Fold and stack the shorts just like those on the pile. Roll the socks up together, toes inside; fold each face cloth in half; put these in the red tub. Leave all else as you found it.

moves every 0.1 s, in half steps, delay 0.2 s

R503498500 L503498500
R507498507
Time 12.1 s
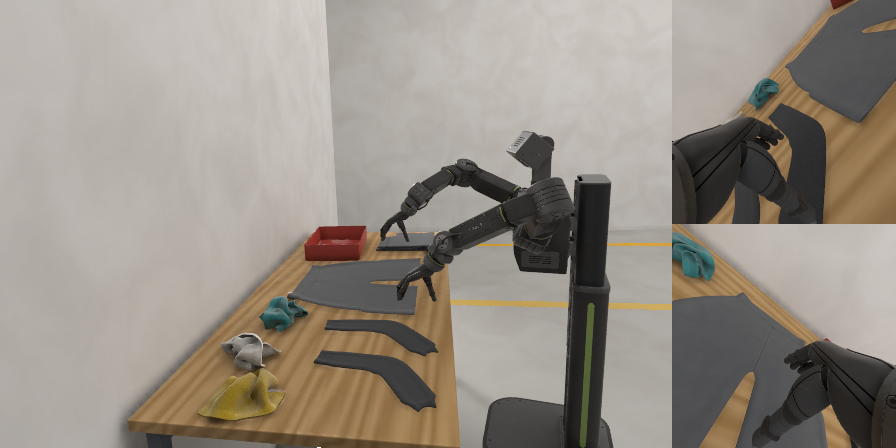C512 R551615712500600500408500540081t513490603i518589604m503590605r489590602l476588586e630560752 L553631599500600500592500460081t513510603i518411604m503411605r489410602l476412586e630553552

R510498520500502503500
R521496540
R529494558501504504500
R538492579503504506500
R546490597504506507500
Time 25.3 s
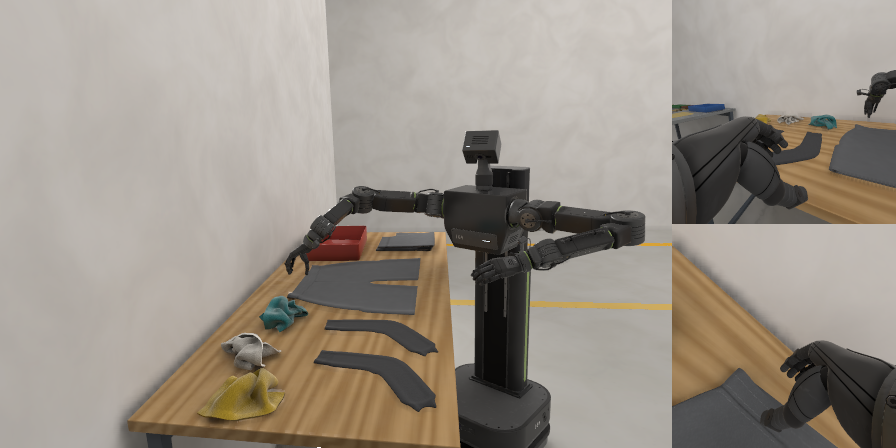C512 R456638698497600500403497523053t512507605i517573605m504573605r490573602l477575592e524582754 L605623610440564549579534552054t513494604i517427606m504428605r490427602l477426592e721598619

L405550533508522503500e402608468
L382544557501530499500e377590461
L367536579493538495500e353566456
L360528596483544491500e338536454
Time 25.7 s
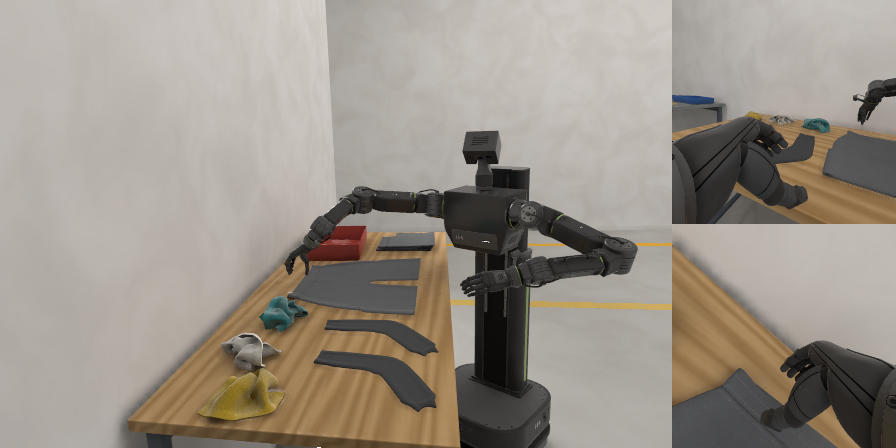C512 R456638698497600500403497523053t512507605i517573605m504573605r490573602l477575592e524582755 L592631613444558559582533546054t513494604i517427606m504428605r490427602l477426592e709617615

L361520606475546488500e332506456
L372516609464546484500e330478460
L384512604455544481500e334452468
L400512595447542478500e342432477
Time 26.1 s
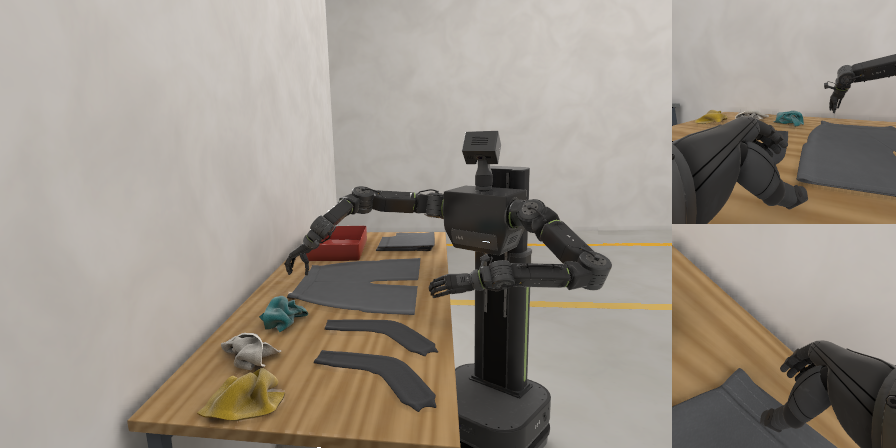C512 R456638698497600500403497523053t512507605i517573605m504573605r490573602l477575592e524582755 L571636629462567564592532521054t513494604i517427606m504428605r490427602l477426592e683621608

L416512577441536478500e355418487
L428510558439530480500e367410497
L442508537437526482500e385404505
L451504521438520483500e402406512
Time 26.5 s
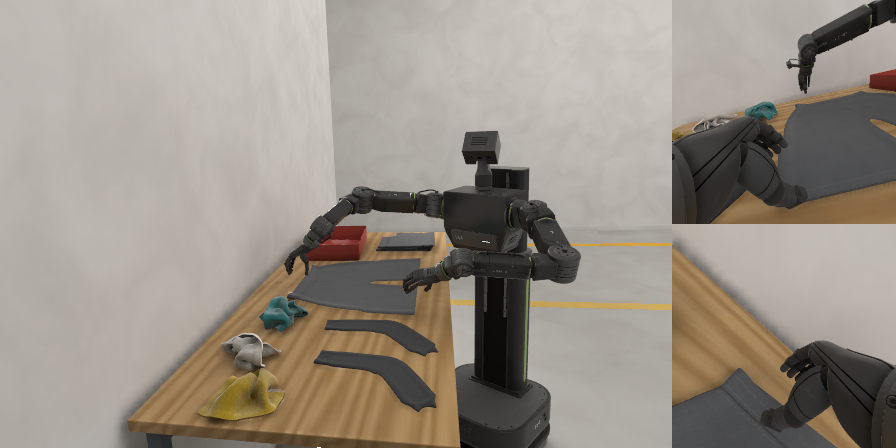C512 R456638698497600500403497523053t512507605i517573605m504573605r490573602l477575592e524582755 L557639642484586548597522493054t513494604i517427606m504428605r490427602l477426592e660610605

L462502505443516485500e419406515
Re500496492 L471498495447512486500e430416518
L478496488452508490500e447430519
L484492485461504493500e455442519
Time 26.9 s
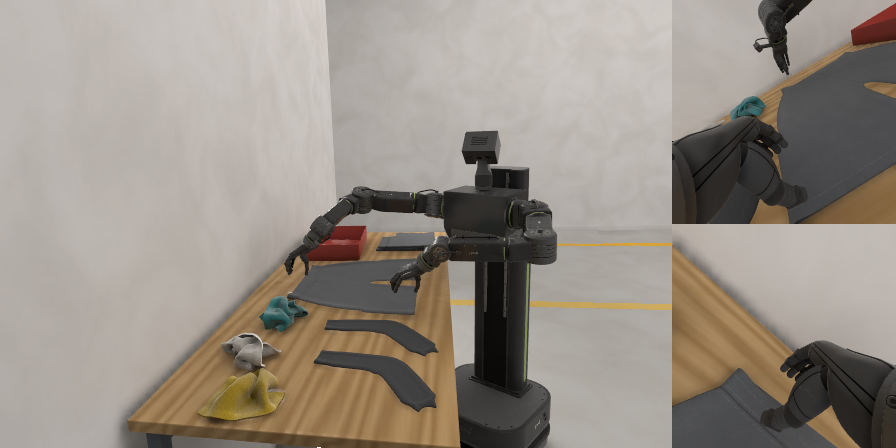C512 R456638698497600500403497523053t512507605i517573605m504573605r490573602l477575592e524582755 L550641643496598520597509478054t513494604i517427606m504428605r490427602l477426592e646596607

L488494487471502495500e468458516
L493494490482502498500e480474510
Le487486507
hold
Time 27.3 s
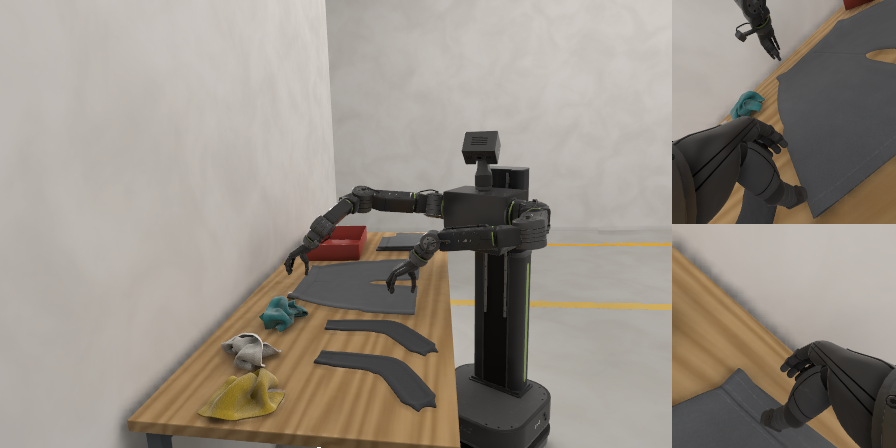C512 R456638698497600500403497523053t512507605i517573605m504573605r490573602l477575592e524581755 L547640640500600502597501475054t513494604i517427606m504428605r490427602l477426592e640588610

hold
L503498500
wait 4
L506498500
hold
hold
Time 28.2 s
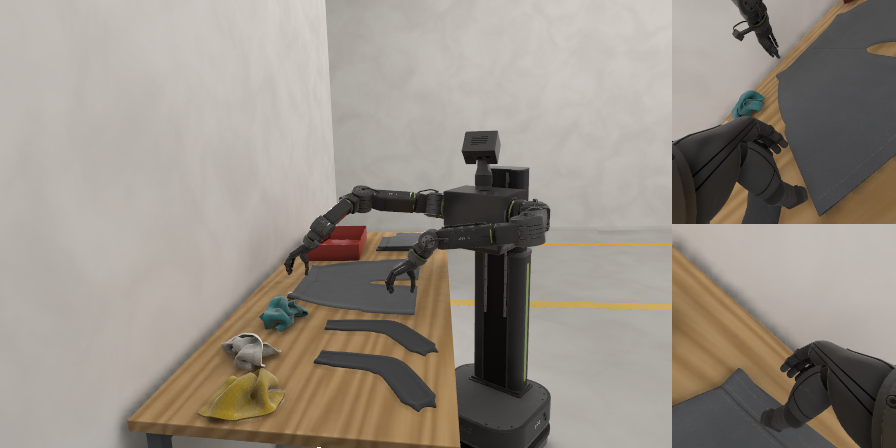C512 R456638698497600500403497523053t512507605i517573605m504573605r490573602l477575592e524581755 L547640640500600500597500474054t513494604i517427606m504428605r490427602l477426592e640587610

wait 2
R503506497t500501500i500499500m500499500r500499500l500499500 L503504500t500498500i500499500r500501500l500501500
R503514492501500499500t501510499i500494500m500497500 L503514500499498499500t500493500i500502500m500502500
R502526485500498497500t500502500i500499500m500499500 L501526501t500499500i500501500m500501500
R502536479t501512499i500493500m500496500 L500536500500496500500t500495500i500502500m500502500
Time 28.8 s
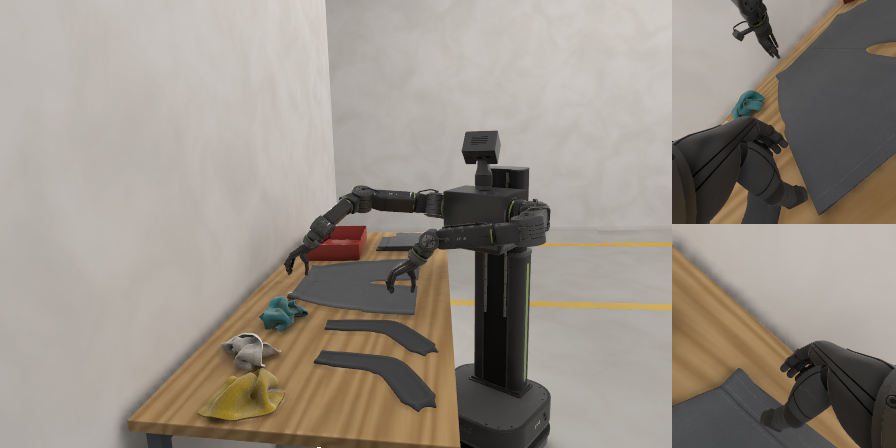C512 R456639698497600500403497523053t512507605i517572605m504572605r490573602l477574592e524581754 L547640640500600500597500474053t513493604i517427606m504428605r490427602l477426592e640587610

R501548472500498497500t500495500i500502500m500501500 L500546500500496500500t500503500m499500500
R501558469500498497500m500501500 L499554501500494500500m499500500
R501558469 L500554503m500499500
R501554472499496499500 L500550503499496501500m501500500
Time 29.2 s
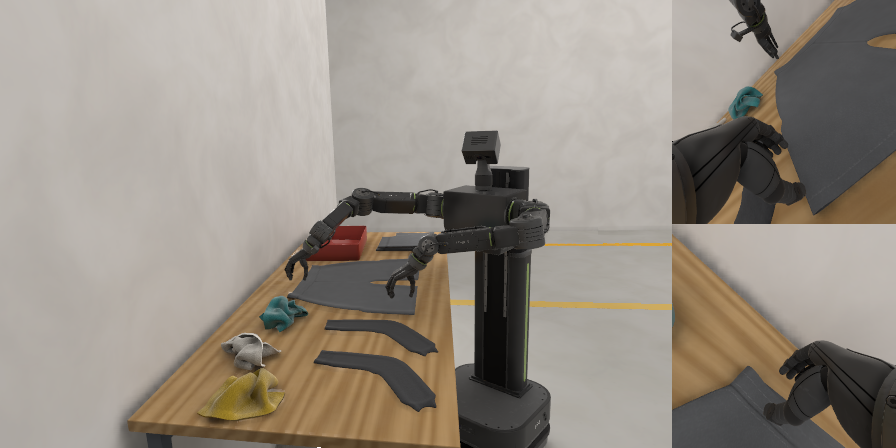C512 R456645695499600500403499523044t513513604i517568606m504570605r490572602l477574592e524585749 L547646640500600500597500476049t513490604i517429606m503429605r490428602l477427592e639590610

R502542479 L501540501499496501500
R504532483499498499500 L501530501
R503518489 L503518500
hold
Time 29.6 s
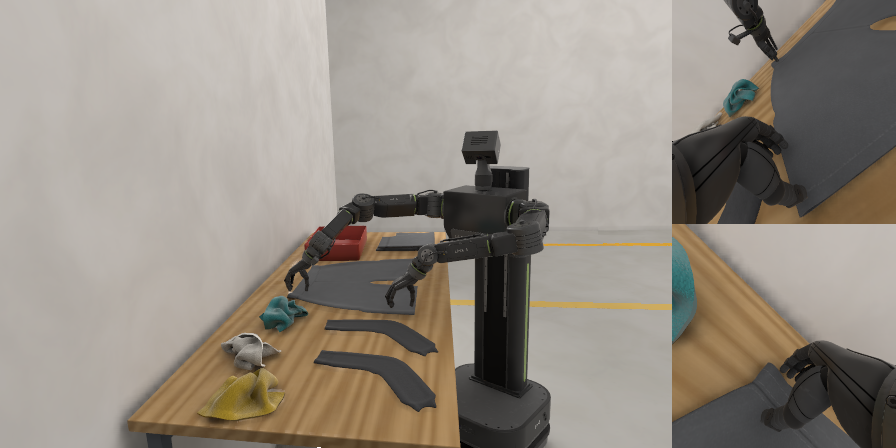C512 R456653690500600500402500521051t513508604i517571605m504571605r490572602l477574592e525589744 L547653640500600500598500479051t513492604i517429606m504429605r490428602l477427592e638594611

R503502497
L503500500
hold
hold
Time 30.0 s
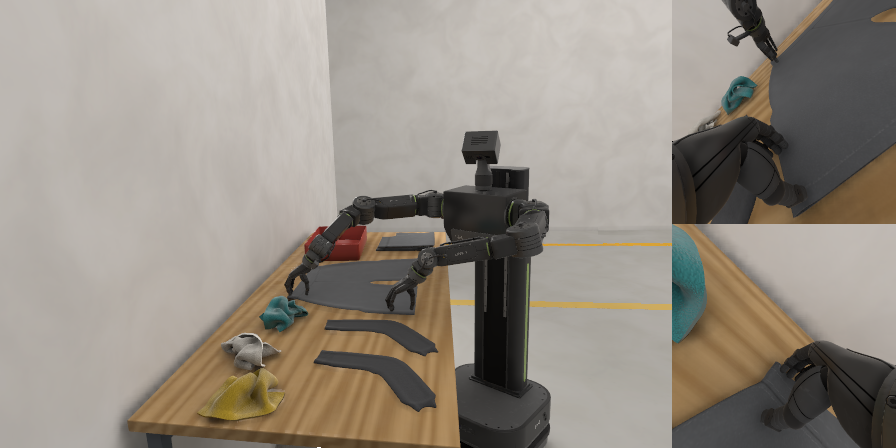C512 R456655689501600500402501521051t513507604i517571605m504571605r490572602l477574592e525590742 L547655640500600499598500479051t513492604i517429606m504429605r490428602l477427592e638594611

L503500500
R503500500 L503502500
R503504500 L501504501
R503506500 L501506501
R504506502 L501506501
R504506502 L503506500
R504506502 L503506500
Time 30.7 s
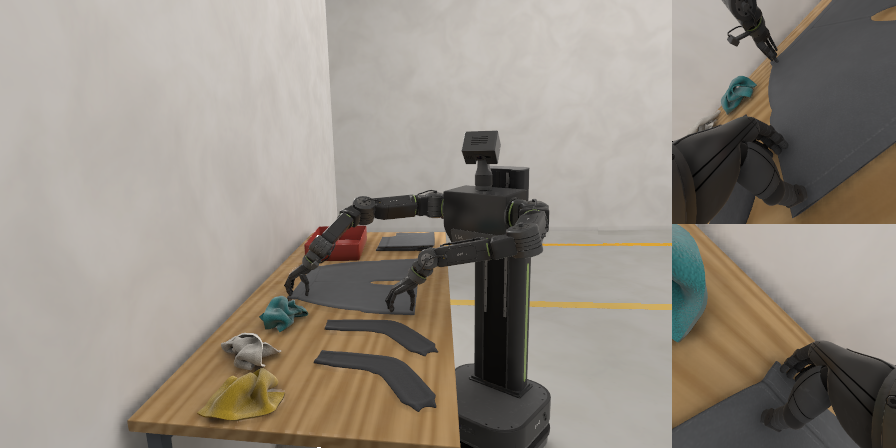C512 R456656689501600500402501521051t513507604i517571605m504571605r490572602l477574592e525591742 L546656640500600499598500479051t513492604i517429606m504429605r490428602l477427592e638595611

hold
R503504500 L503504500
hold
Ri501500500
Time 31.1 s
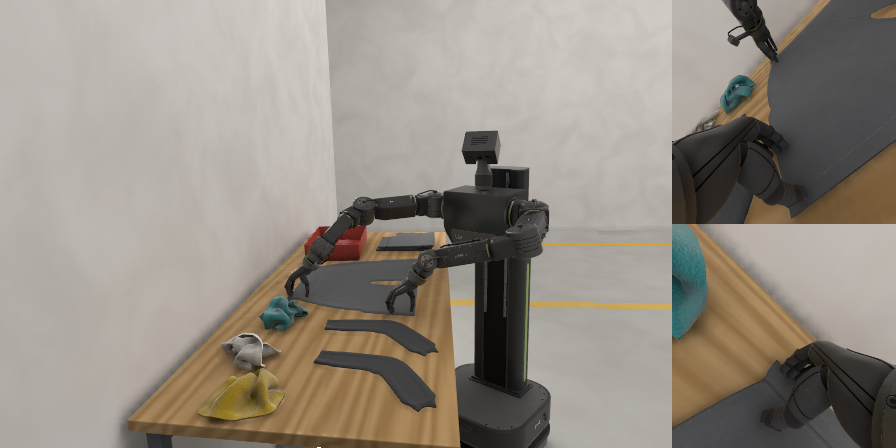C512 R456657689501600500402501521051t513507604i517571605m504572605r490572602l477574592e525591742 L546657640500600499598500479051t513492604i517429606m504429605r490428602l477427592e638595611

hold
Rm500499500
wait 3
R503502500 L503502500
Rm499500501 L503504500i500500499
hold
R504504502 L503504500m499500500
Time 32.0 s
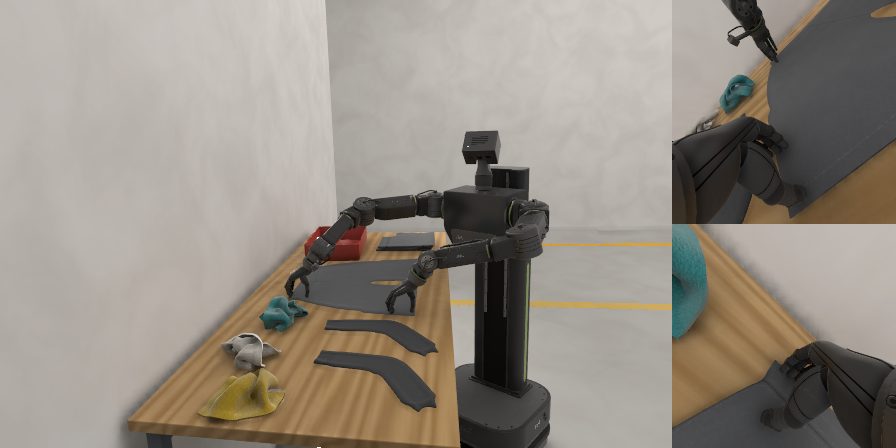C512 R456657689500600500402500521051t513507604i518571605m504571605r490572602l477574592e525592742 L547658640500600499598500479051t513492604i517429605m504429605r490428602l477427592e638596611

hold
Rt500505500i500498500m500498500r500495500l500495500 L501504501t500495500i500503500m500501500r500505500l500505500
R506504500t501517498i500492499m500495499r500493500l500494500 L499506501t501486499i500508500m500504500r500507500l500506500
Rt502529494i500484498m500491498 Lt502473495i500515499m500508499
R507502499t503538487i499477496m500487498r500495500l500496500 L496504501t504462488i500521497m500512498r500505500l500503500
R508502500i499480496m500487498r500493500l500493500 L496504501t503467487i500521496m500514498r500506500l500505500
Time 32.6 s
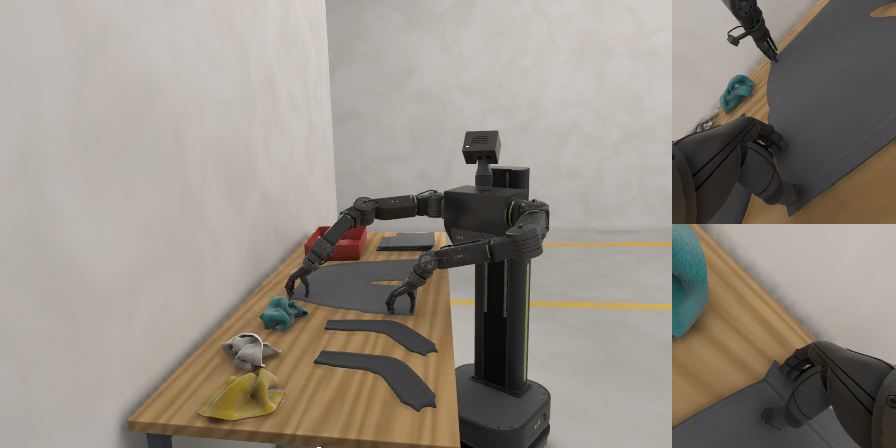C512 R456658689500600500402500521040t513516604i518568605m504569605r490567602l477568592e525592742 L546658640500600499598500479043t513486604i517432605m504430605r490433602l477432592e638596611

R510502499t501511496i500488497m500491499r500491500l500491500 L496504501t501485494i500515497m500510499r500509500l500509500
R510500499t500498502i500497499m500496500 Lt500498500i499508498r500506500l500507500
R510500499t499488506i500503501m500502501r500499500l500499500 L499502501t499510506i499501500m500499501r500501500l500502500
R510500499t498479508i500508502m500505502r500502500l500502500 L497504503t498520508i500495501m500497501l500498500
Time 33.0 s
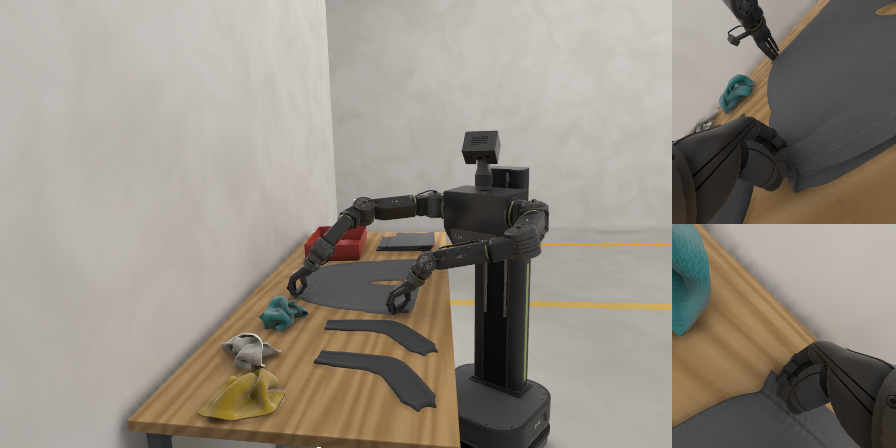C512 R457658689500600500402500521000t515544595i517550602m504555603r490559602l477560592e525591743 L545658640500600500598500479000t515457596i518446604m504443603r490441602l477439592e637596611

Rt498477508i501510503r500503500l500504500 L496504501t498524508i500493502m500496502r500497500l500497500
R507502499t498485504i501507502m500502502r499500500l500501500 L496504501t498519505i500494502m500498502r499500500l501500500
R507504499t499491502i501505502m500501502r500499500l500499500 L496504501t499513503i500495502r500501500l500501500
R507506499t499498501i500503501r500496500l500496500 L496506501t499501501i500498501r500505500l500504500
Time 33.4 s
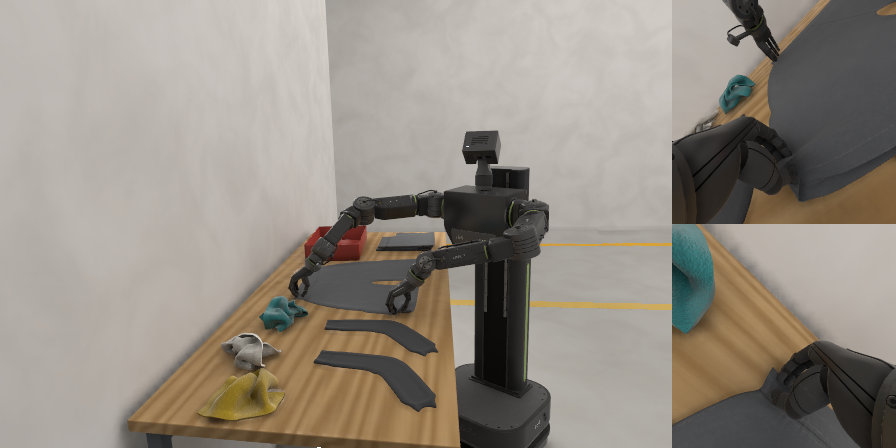C512 R458658689500600500402500521019t513526603i517556604m504558604r490560602l477562592e525591743 L545658640500600500598500479019t513475603i517444604m504442605r490440602l476438592e636596612

R509506498t500507499i500499500m499500500r500495500l500495500 L496506501t500492499i500502500m500501500r500506500l500506500
R509506498t502521494i500492498m500496499 L496506501t502479494i500508498m500504499r500506500
R509506498t504532486i499484495m500492497 L494506503t503468487i500515495m500508497l500504500
R507504499t504531483i499482494m501490497r500498500l501498500 L494504503t505466482i500518493m500510496r500503500l500503500
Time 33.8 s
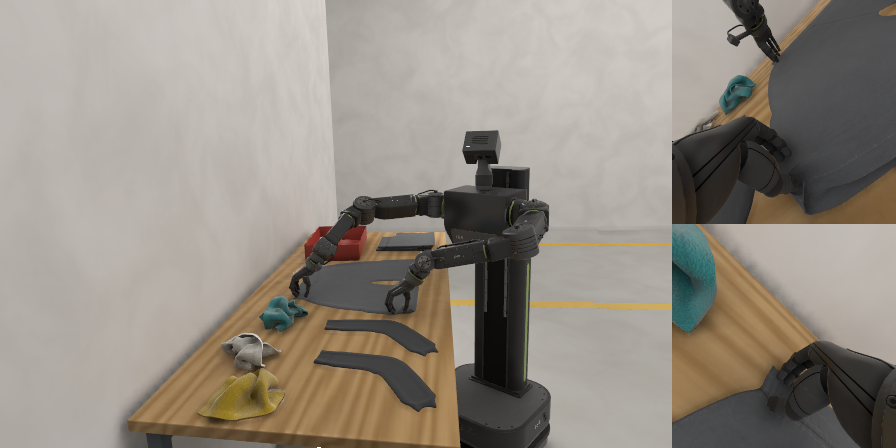C512 R459658689500600500402500521020t513526604i518557605m503559605r489556602l476558592e525591743 L544658641500600500598500479021t512477605i517444605m504442605r489445602l477443592e635597612

R510502499t503521487i499485495m500492498r500498500l501497500 L496502501t503476486i499515494m500509497
R510502499t503520488m500494499r500497500 L496502501i499515494r500502500l500502500
R510504499i500483494m500495499l500497500 L494504503t503478487i499516494m500507498r500502500l500502500
R510504499t504520487i500482493m500494498r500497500l500497500 Lt504477486i500518493m501508497r500503500l500503500
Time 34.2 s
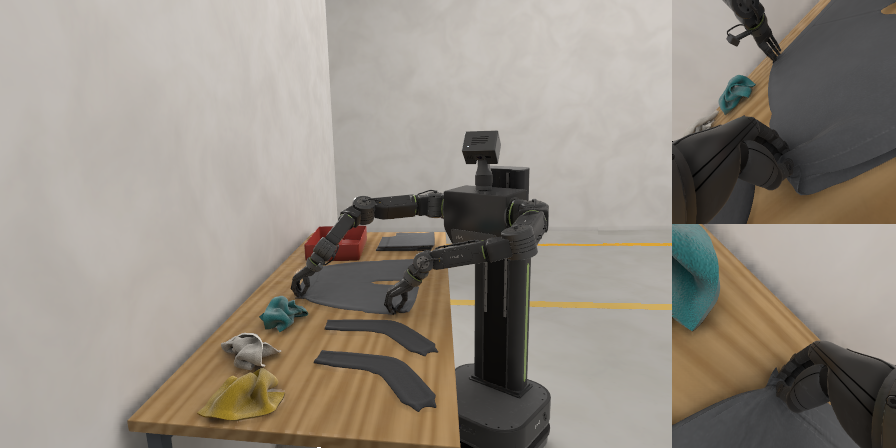C512 R460658688500600500402500521000t513542599i517553604m504552603r489553602l477555592e525591744 L543658641500600500598500479000t514460600i517449604m503448603r489448602l477447592e634597613

Rt504520487i500481493m500493498r500497500 L494504503
R509504498t504521487l500498500 Lt504477485m501509497r500502500l500502500
R507504499 L496506501t504476485i500519492
R507504499t504521486i501480492m501493497r500498500l500498500 L496504501r500501500l500501500
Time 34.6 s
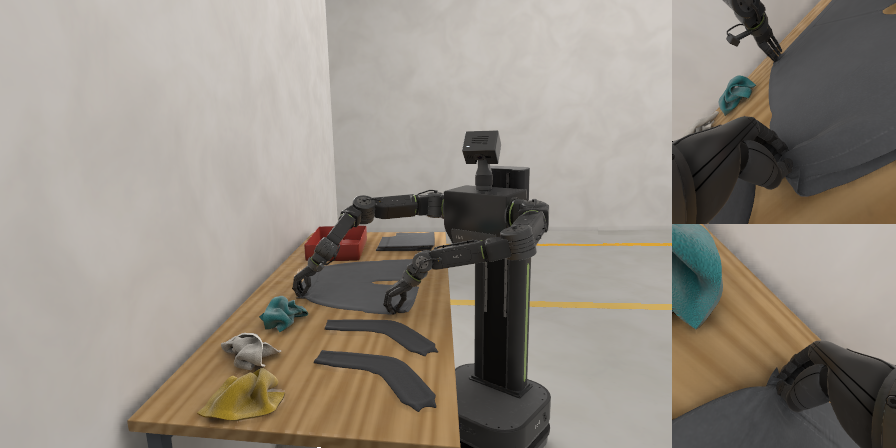C512 R461658688500600500402500521000t513543599i516553604m503551603r489550602l477552592e524590744 L542658641500600500598500479000t514460600i516449604m504448604r489451602l477450592e634597613

Rt505522486i501479492 Lr500501500
R504506499 Li503520492m500509496l500501500
Rm500492497l500499500 Lr500501500
Rt504522485m500491497r500498500l500499500 L500506500
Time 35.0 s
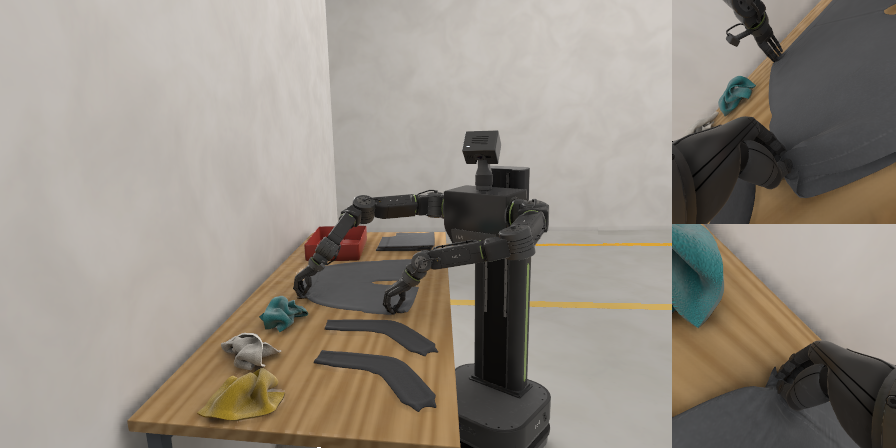C512 R461658688500600500402500521000t514543600i522549604m504551604r489549602l477550592e524590744 L541658641500600500598500479000t513460600i514449604m504449604r489452602l476451592e633597614

R501504499 Lt505475484r500501500l501501500
Rl500499500
Rt503523484
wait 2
R503500500 L500498500
R503496500m500491496 L501490501m501509496
R503490500 L501478504
R504484502497500500500 L504464507497502500500
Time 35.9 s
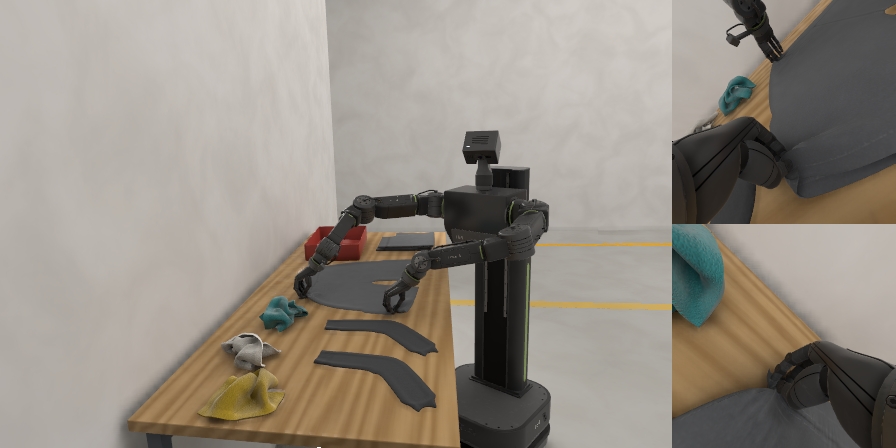C512 R461658688500600500402500521000t514543600i524547604m504551604r489547603l477548592e524590744 L541658641500600500598500479000t513460600i514449604m503449604r489454602l477452592e633597614

R506476503 L505450512
R505470506496498501500 L507442513496504501500
R504466504496498501500 L506438516496504501500
R504466504496498501500 L508436517496504501500
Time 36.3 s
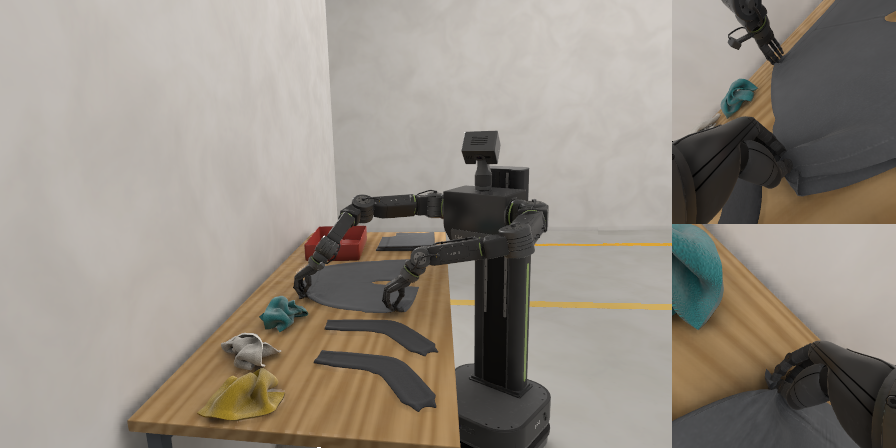C512 R462656688501600499402501521000t514543600i524547604m504551604r489547603l477548592e524589746 L541653642500600498598499478000t513460601i514449605m503449604r489454602l477452592e633593613

R504468504496500501500 L508436520496504501500
R505470506494500503500 L508436523496504501500e500460503
R504472507494500503500 L507440526496504501500
R504472507494500503500 L509440527496504501500
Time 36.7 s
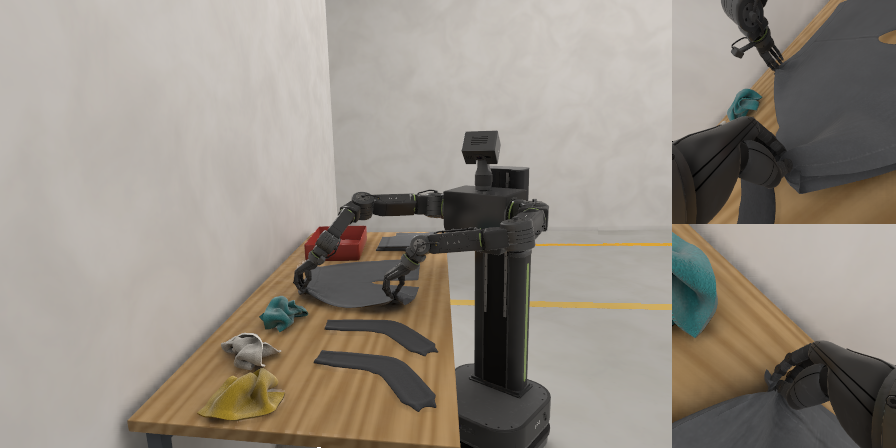C512 R462651689500600497402501520000t514543600i524547604m504551604r489547603l477548592e524586749 L542643645499600496597500476000t513460601i514449605m503449604r489454602l477452592e634588613

R504474507494500500500 L509442530496506501500
R504474507494500500500 L510442532
R504476507493500501500 L511444536496506501500
R504476507 L511446539
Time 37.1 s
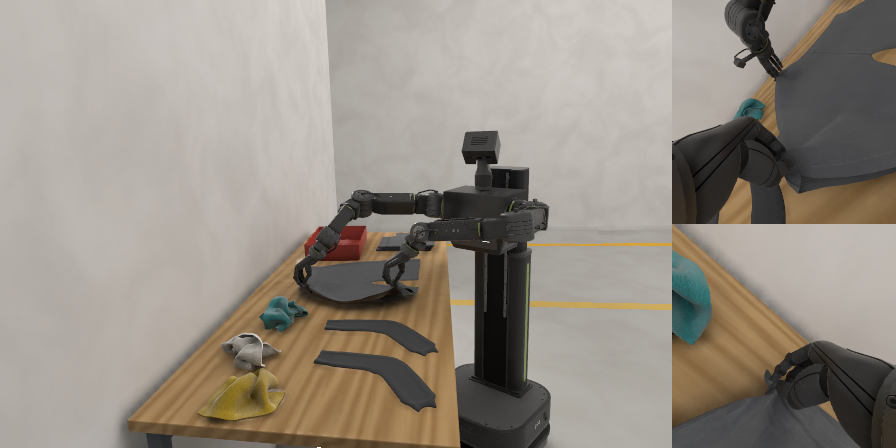C512 R462647690499600493402500520000t514543600i524547604m504551604r489547603l477548592e524585753 L543634649499600494597500474000t513460601i514449605m503449604r489454602l477452592e633582614

R504476507494500503500 L511448541496506501500
R504476507494500503500 L511450544496506501500
R504476507l500499500 L512452546494506503500
R505478506494500500500 L514456547494506503500i503521491e491462517
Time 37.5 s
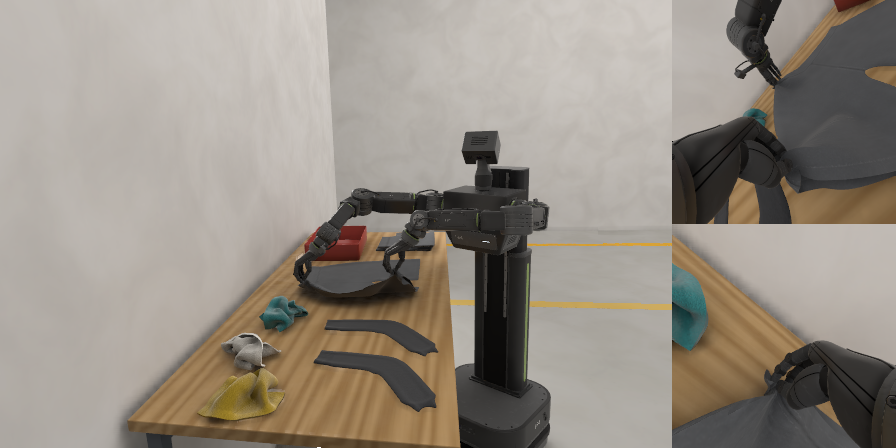C512 R462644691498600490402500520000t514543600i524547604m504551604r489547603l477548592e524583756 L544625655498600491596500471000t513460601i514449605m503449604r489454602l477452592e633578616

R505480506494500500500 L515458552494508503500e489464518
R504480507494500500500 L513460553494508503500
R504482507494500503500 L515464554493506501500t503475484m501509496r500501500l500501500
R504482507 L515466554494506503500
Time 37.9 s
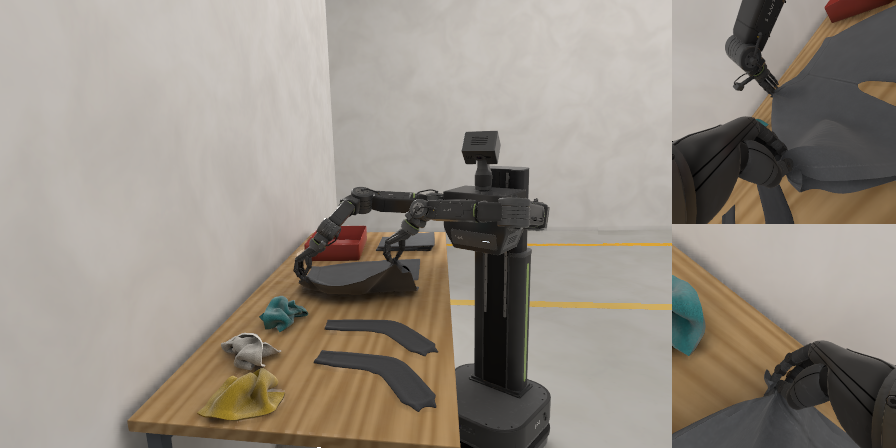C512 R462640692498599487402501520000t514543600i524547604m504551604r489547603l477547592e524583759 L545619663496599488595500468000t515459601i517449605m503450604r489454602l477452592e631572618

R504486507496500501500i493486494 L515470552496506501500
R504486507496500501500 L514474547496506501500t503475483i499522491
Ri494485493r500499500 L513482537
R506492503t506523485i497483492m500490496 L510486529m501509496
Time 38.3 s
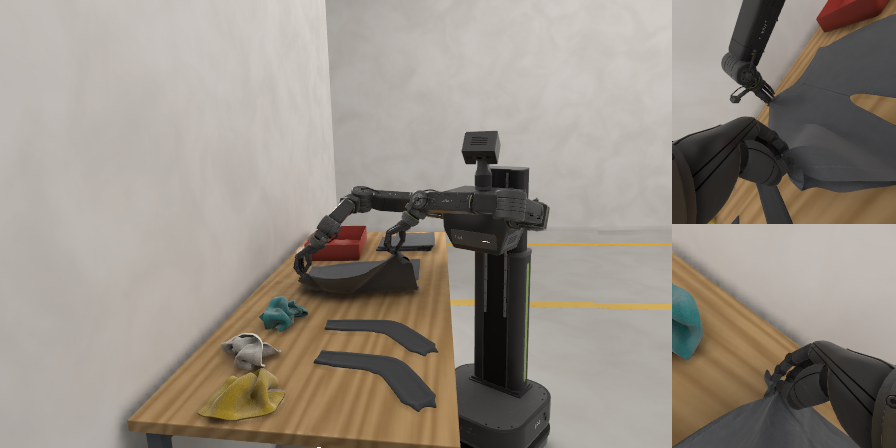C512 R462638693497599485402500520000t512544600i521547604m504551604r489547603l477547592e525582761 L547614671495599485594500465000t515459601i518448605m503450604r489455602l477453592e629568621

R504494502 L508490517499502501500t503474483r500501500
Lm501509496l500501500
Li499523490m500510496
Rt509523484i501481491m501489495r500499499
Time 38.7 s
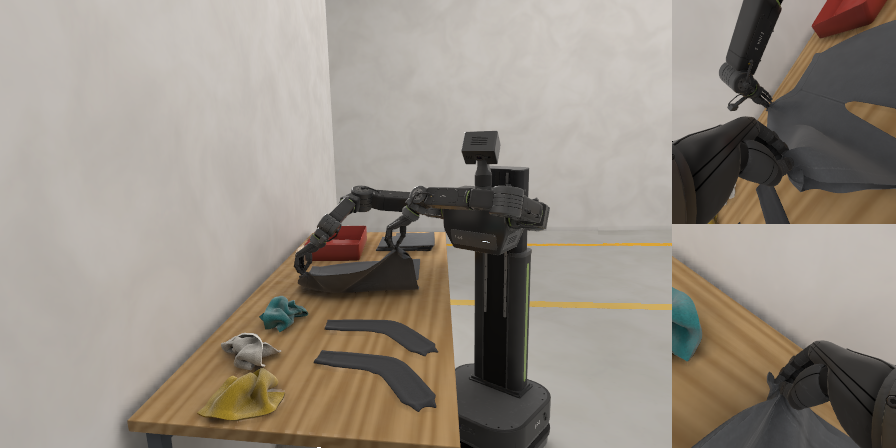C512 R463637693497599484402500520000t509544600i516549605m503552605r489546603l477547592e525582762 L548612675494599484593499463000t515459601i517448606m504450605r489455602l477453592e628566623

hold
Lt502473482r500501500l500501500
Lm501509496
Rm500488495
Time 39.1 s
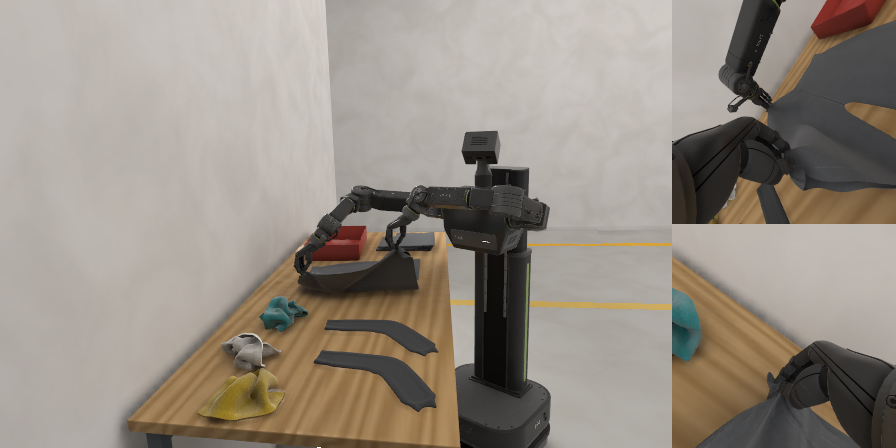C512 R463637693497599484402500520000t510544600i519548605m504552605r489546602l477547592e525582762 L548611675494599484593500463000t517459601i520449606m503453604r489456602l477454592e628566623

hold
Li496524489
Rl500499500
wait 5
B495497500
B486490500
B476483500
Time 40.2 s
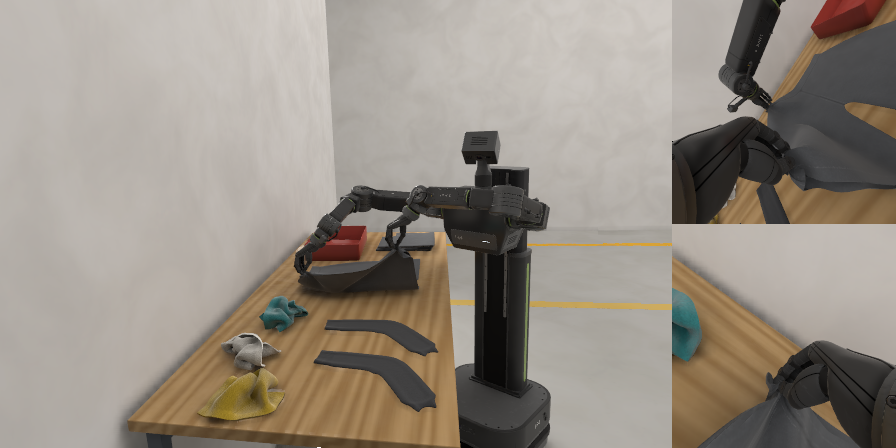C512 R463637693497599484402500520000t510544600i519547604m504552605r489546602l477546592e525582763 L548611675494599484593500463000t517459601i519449606m503453605r490456602l477455592e628566623

R504494510 B467477500
Lt502472481 B459472500
B452467500
L501500501 B448464500
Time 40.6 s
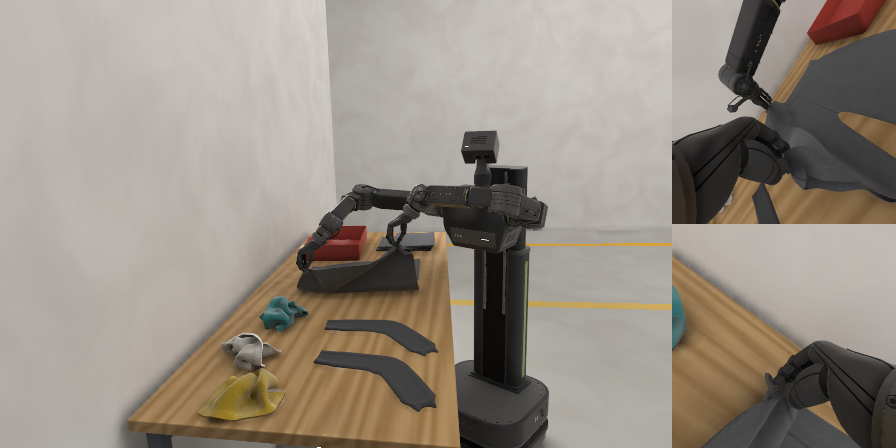C512 R465637707497599484402500520000t510544600i519547604m504552605r489546602l477546592e528582779 L551611689494599484593500463000t517459601i519449606m503453605r490456602l477455592e631566639

Lr500501500 B446463500
B445463500
B446463500
B450465500
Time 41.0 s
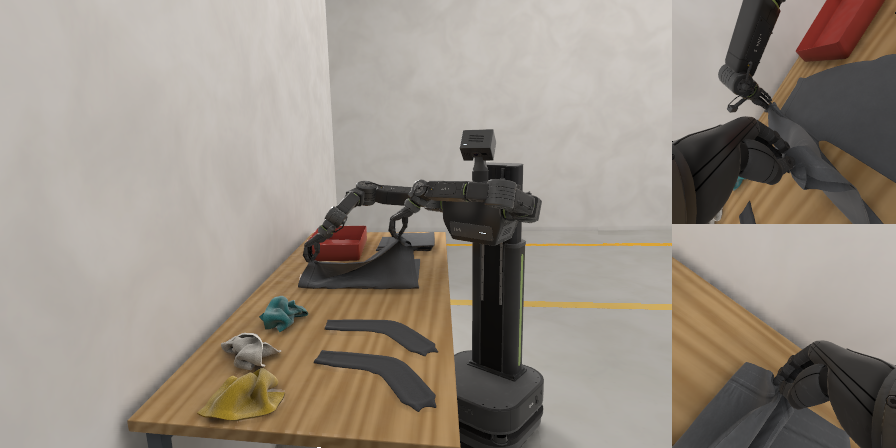C512 R471637733497599483402500520000t510544600i519547604m504552605r489546602l477546592e534582805 L556611716494599484593499463000t517459602i519449606m503453605r489457602l477455592e637566666

B455469500
B462474500
B470479500
B479486500
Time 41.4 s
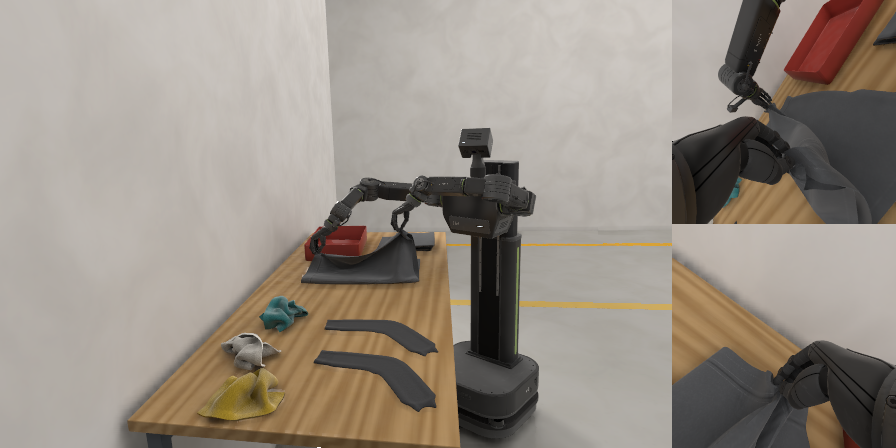C512 R476637758497599483402500520000t510544600i519547604m504552605r489546602l477546592e539582828 L562611741494598484593499463000t517459602i519449606m503453605r490457602l477455592e642566689

Ll500501500 B489493500
hold
hold
hold
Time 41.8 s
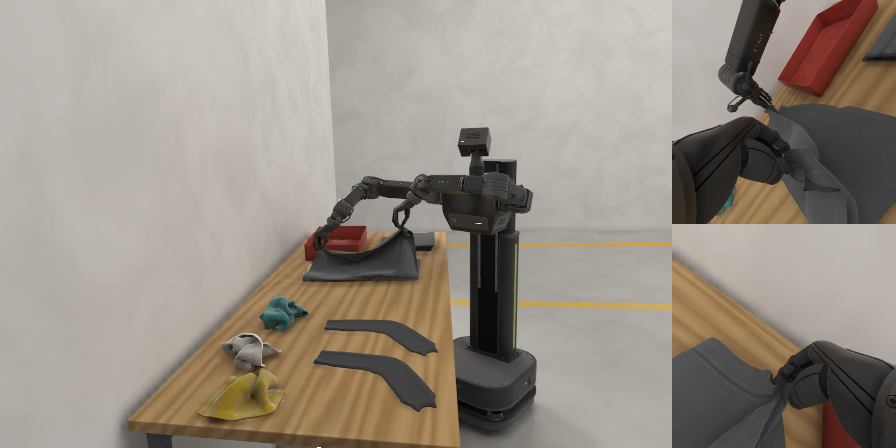C512 R478637767497599483402500520000t510544600i519547604m504552605r489546602l477546592e540582835 L564611749494598484593499463000t517459602i519449606m503453605r490457602l477455592e644567696

hold
hold
hold
hold
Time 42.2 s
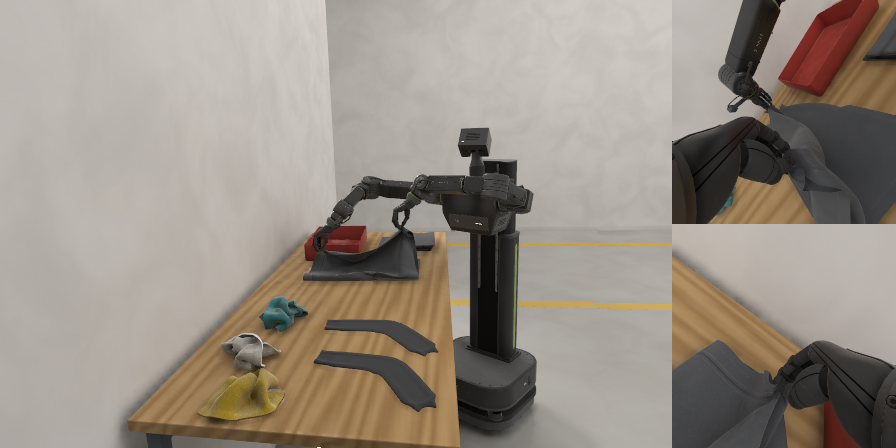C512 R478637766497599484402500520000t510544600i519547604m504552605r489546602l477546592e540582835 L563612749494599484593500463000t517459602i519449606m503453605r490457602l477456592e643566696

hold
hold
hold
hold
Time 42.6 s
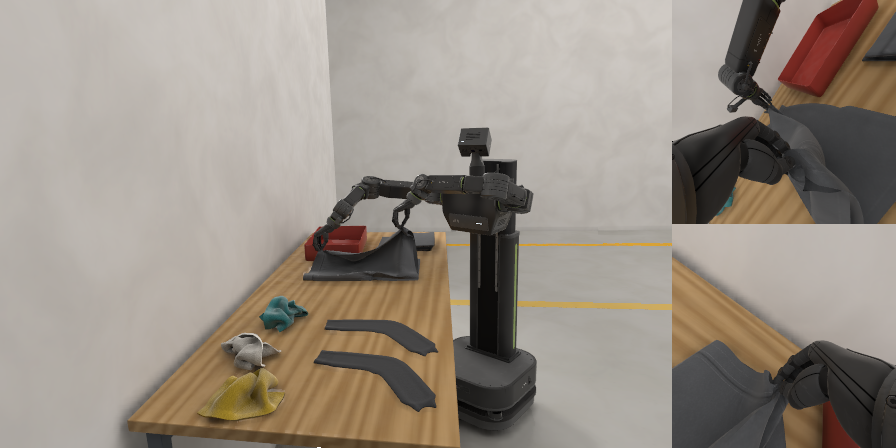C512 R478637767497599484402500520000t510544600i519547604m504552605r489546602l477546592e540582835 L563612749494599484593500463000t517459602i519449606m503453605r490457602l477456592e643566696

R504498502 L505500509
R503500503499500501500 L506504516499500501500
R504502504496498501500 L509510527497502503500
R504506507494498503500 L513516537
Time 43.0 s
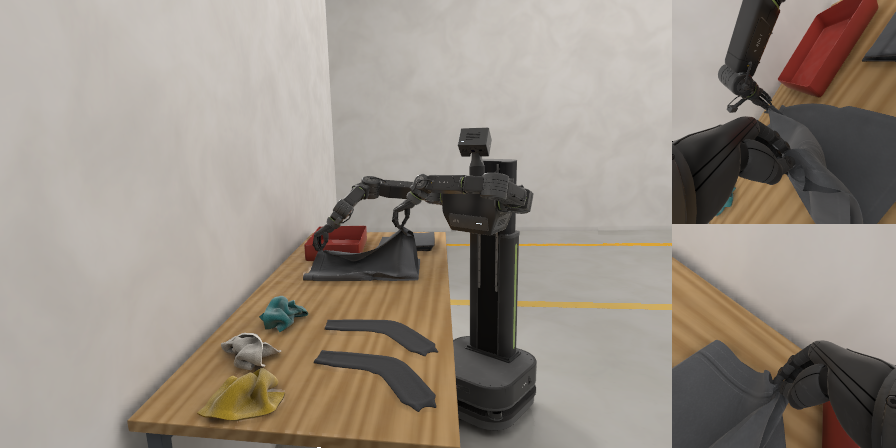C512 R478637767497599483402500520000t510544600i519547604m504552605r489546602l477546592e540582835 L564612750494598484593500463000t517459602i519449606m503453605r490457602l477456592e643566696

R504508507493498501500 L515522549494502503500
R505510509491498502500 L516528556494502503500
R504514510491498502500 L517534560494502503500
R505516512491498502500 L517538560493504504500
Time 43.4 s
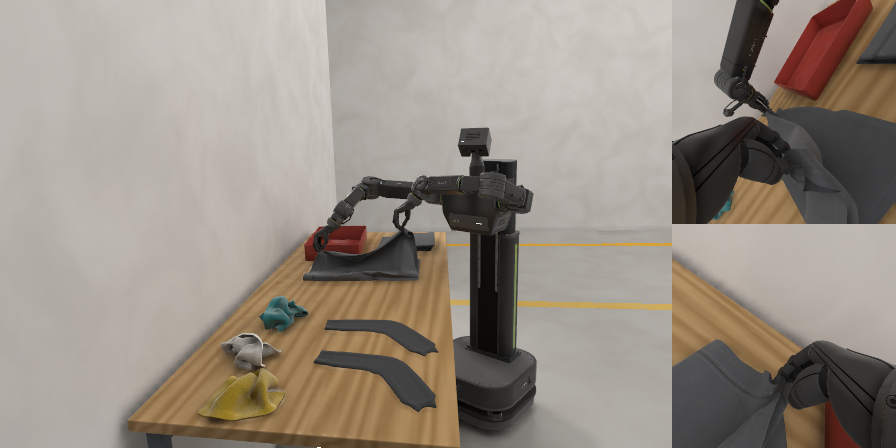C512 R478639768496598480402500519000t510544600i519547604m504552605r489546602l477546592e540583838 L565615756493598481592500462000t517459602i519449606m503453605r490457602l477456592e640566699

R505516509490496501500 L517542560493504504500
R507516510490496501500 L517544557493504504500
R507518510489496502500 L518546555493504504500e465510535
R505518512489496502500 L516550550493504504500e466512534
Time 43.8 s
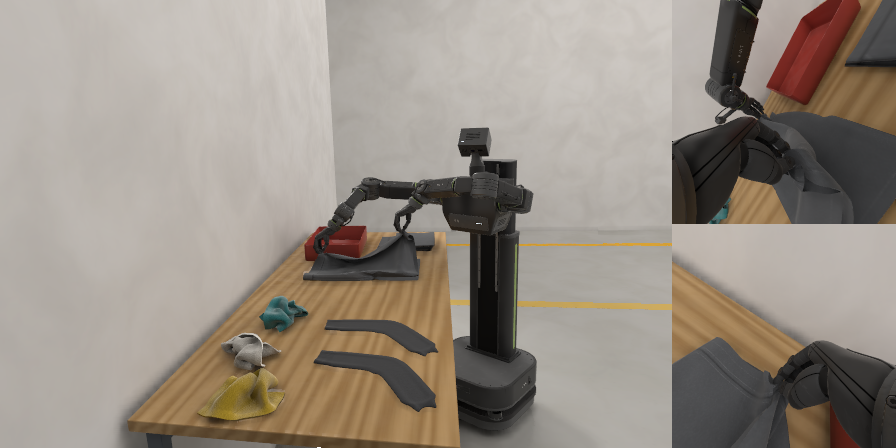C512 R478642769496597475402500517000t510544600i519547604m504552605r489546602l477546592e541585842 L567621766490597478592500460000t517459602i519449606m503453605r490457602l477456592e635567704

R505520512489498502500 L515554549493504504500e463528531
R504522510489496502500 L514556547493504504500e462550527
R504522510489496502500 L512560543493504504500e461568525
R504524510490496501500 L513560540491504505500e464578523
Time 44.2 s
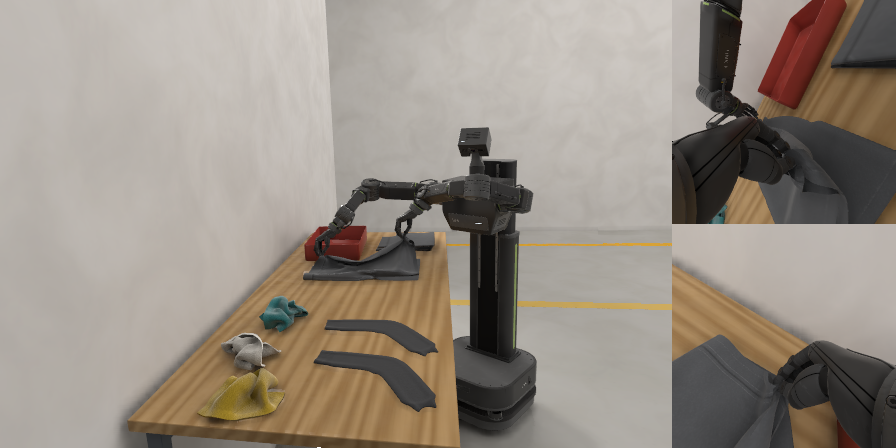C512 R479645771495595469401500516000t510544600i519547604m504552605r489546602l477546592e541587846 L569630773488596474591500458000t517459602i519449606m503453605r490457602l477456592e629570709

R505524509490496501500 L513562534491504505500e468582521
R505524509490496501500 L513564532491504505500e472588520
R505524509489498502500 L511566530491504505500e476586522
R504522507489498502500e502512511 L510566526491502505500e482590522
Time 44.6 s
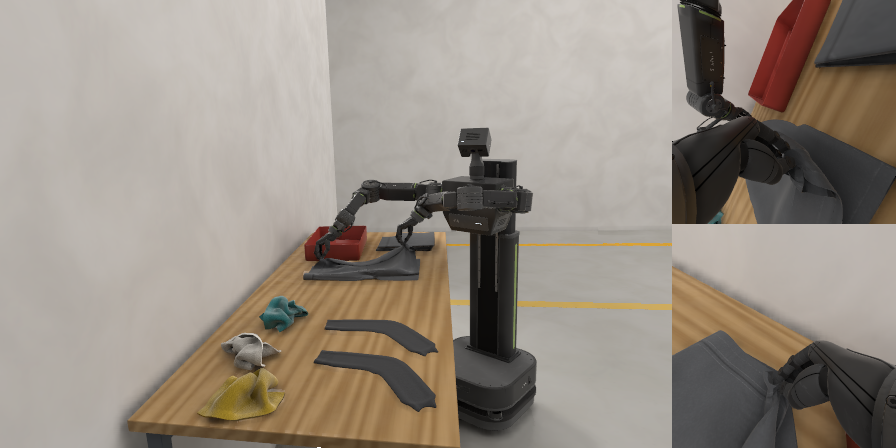C512 R479649772495593464401500513000t510544600i519547604m504552605r489545602l477546592e542589849 L570640779485594470590500457000t517459602i519449606m503453605r490457602l477456592e624583712

R504522507490498501500 L509562522493502504500e488590519
R503518506491498502500 L508556517493502504500e492580518
R503516503493498501500 L507546513e498570513
R503512503 L507534510494502503500e500554511
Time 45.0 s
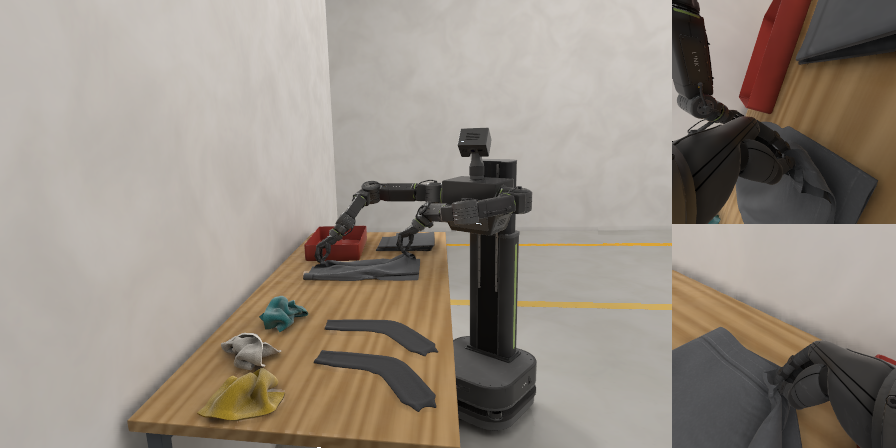C512 R479653773495591459401500512000t510544600i519547604m504552605r489545602l477546592e542591851 L571650782483592466590500456000t517459602i519449606m503453605r490457602l477456592e621596715

L505522506
L504510502499500501500
hold
R503498500
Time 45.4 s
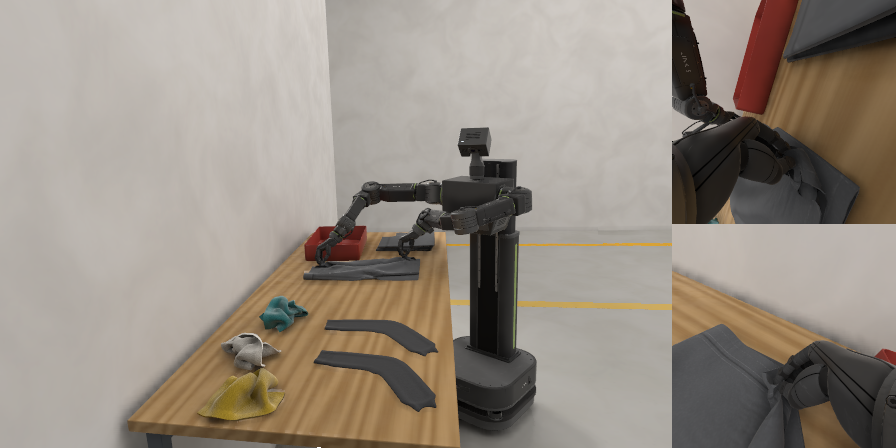C512 R479654773495590457401500512000t510544600i519547604m504552605r489545602l477546592e542591851 L572654784482591464589500455000t517459602i519449606m503453605r490457602l477456592e621603717

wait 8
R503494497 L503492497
R502490496 L502482493
R502482493 L499470487501500499500
R500476489 L498460483
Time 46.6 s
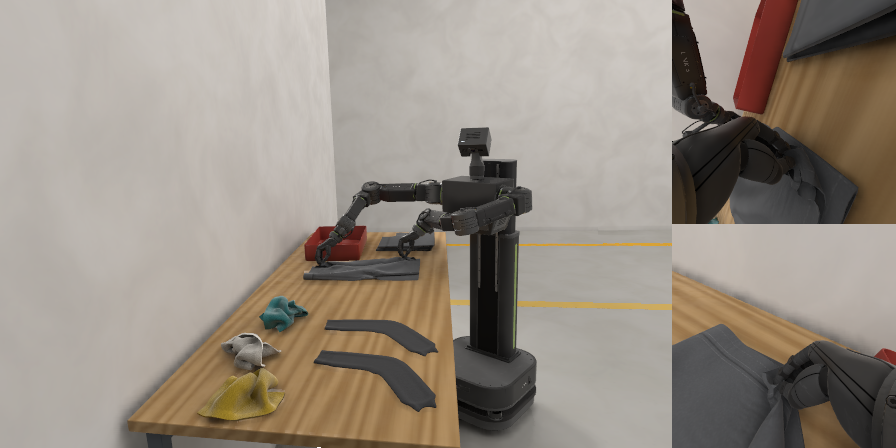C512 R479654773495590457401500512000t510544600i519547604m504552605r489545602l477546592e542591851 L572654783482591464589500455000t517459602i519449606m503453605r490457602l477456592e622603716

R501470486 L497446476504500499500
R499464482 L497438470504498499500
R499462479 L494432464504498499500e515448469
R498460477e498488486 L493432463504498499500e517430471
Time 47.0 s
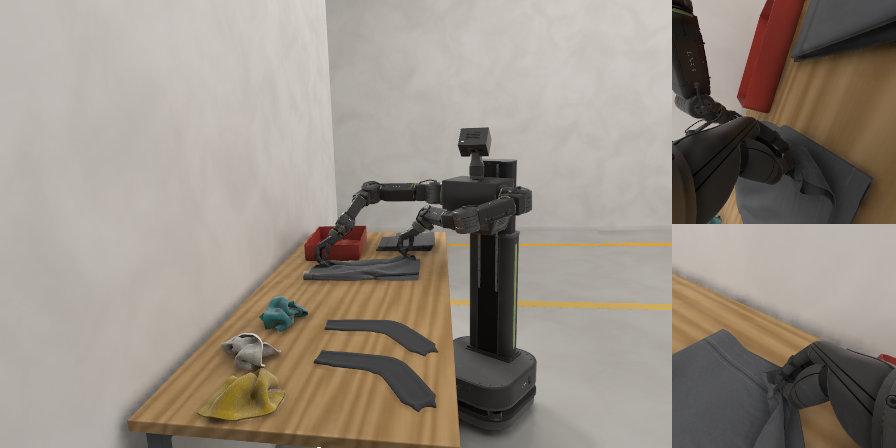C512 R479651771495590457401500512000t510544600i519547604m504552605r489545602l477546592e542590850 L571648780482592465589500455000t517459602i519449606m503453605r490457602l477456592e623599712

R498460474499500501500 L493432460504498499500e520418471
R498460474 L495432459506498497500e525414471
R497458473 L493434454e529414473
R498458472 L493436452504498496500e534416474
